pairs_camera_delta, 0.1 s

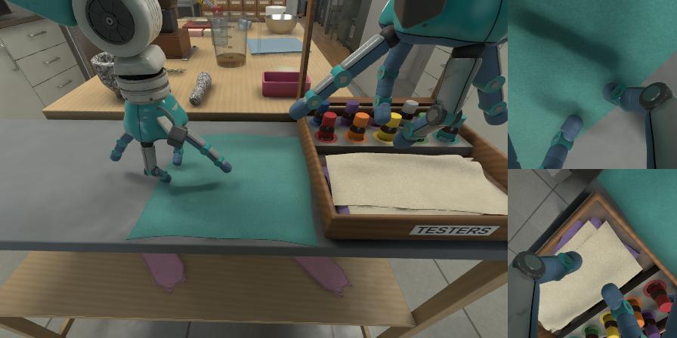R 138 -44 223, -2 75 66, 1 -66 75, 28, tips 0 -21 123, 96 0 108, 0 20 123, -95 0 110. L -139 -2 380, 0 75 66, -15 65 -74, 28, tips 0 21 123, 96 0 108, 0 -21 123, -96 0 108. Base. Head 13 41. Camera 1127, 0 -75 -66

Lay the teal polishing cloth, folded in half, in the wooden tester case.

R: thumb thumb_x=+0 thumb_y=+0 thumb_z=+0 index index_x=+0 index_y=+0 index_z=+0 middle middle_x=+0 middle_y=+0 middle_z=+0 ring ring_x=-2 ring_y=+0 ring_z=-2 | L: position x=+0 y=+3 z=+3 rotation rx=+0.1 ry=+0.0 rz=+0.0 thumb thumb_x=+0 thumb_y=+0 thumb_z=+0 index index_x=+0 index_y=+0 index_z=+0 middle middle_x=+0 middle_y=+0 middle_z=+0 ring ring_x=+0 ring_y=+0 ring_z=+0 | base forward=+0 left=+0 turn_left=+0.0 | head pan=-0.1 tilt=+0.0
